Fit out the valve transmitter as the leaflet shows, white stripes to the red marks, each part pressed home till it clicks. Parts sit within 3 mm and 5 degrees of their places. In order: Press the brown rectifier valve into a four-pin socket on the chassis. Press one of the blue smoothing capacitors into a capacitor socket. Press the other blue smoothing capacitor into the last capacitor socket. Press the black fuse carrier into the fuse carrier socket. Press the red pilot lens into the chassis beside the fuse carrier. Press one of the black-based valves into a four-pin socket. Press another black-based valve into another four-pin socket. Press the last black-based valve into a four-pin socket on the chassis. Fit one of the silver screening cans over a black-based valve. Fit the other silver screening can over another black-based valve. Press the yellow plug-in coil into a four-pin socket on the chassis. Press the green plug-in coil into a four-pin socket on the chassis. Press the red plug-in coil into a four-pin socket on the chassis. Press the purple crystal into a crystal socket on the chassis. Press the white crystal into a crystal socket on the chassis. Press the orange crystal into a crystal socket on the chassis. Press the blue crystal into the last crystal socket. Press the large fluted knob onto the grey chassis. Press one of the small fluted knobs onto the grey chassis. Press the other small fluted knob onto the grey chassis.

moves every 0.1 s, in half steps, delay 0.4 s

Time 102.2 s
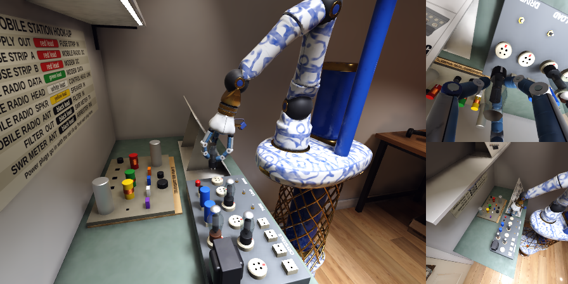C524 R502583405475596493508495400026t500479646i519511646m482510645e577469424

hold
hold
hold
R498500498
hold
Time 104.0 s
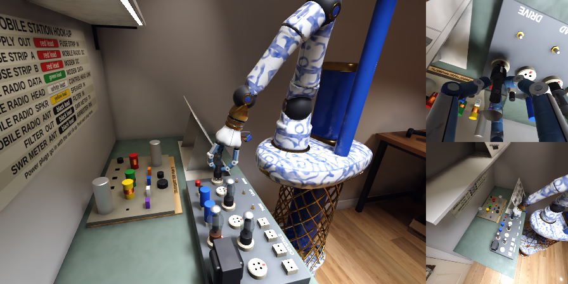C524 R505593406471595494507496400026t500478646i519510646m482510645e575471421

R500502500
R500504500
R500512500
R500522502
R502528502m520486488
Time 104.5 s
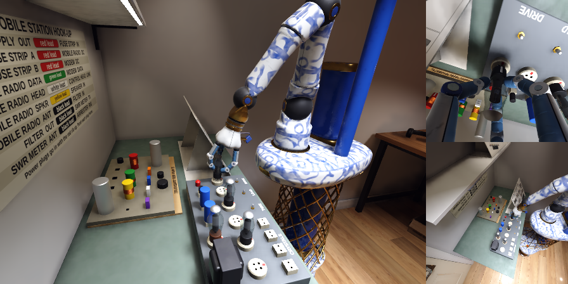C524 R505594406470595494506496400026t500478646i519510646m482510645e574471421

R500530500500500498500e477510489
R500524500i476487486m523487486e481510490
R500514502e489504495
Rt500519491i479487489
hold
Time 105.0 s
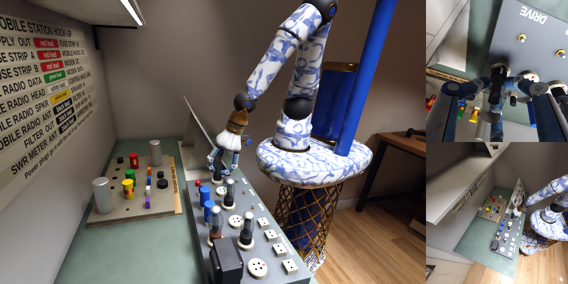C524 R505597406470595494506495400025t500479645i517510644m482510645e571472420

hold
R498506502t500509496i489493495m513493494
R498502502t500499500i499500500m501500500
Ri500500501m499500500
Rt500499500i501500500m499500500
Rt500498500i501500500m499500500
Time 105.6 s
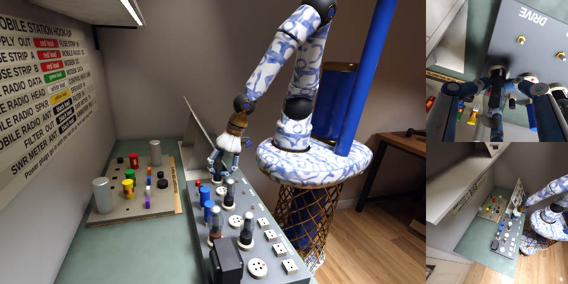C524 R506598405470595494507495400024t500479645i515511643m482510645e570472419

Rt500497500i501500499m498501500
Rt500497500i501501500m497501500
hold
R500496500i502500500
R500476498t500492501i511504502m492505501
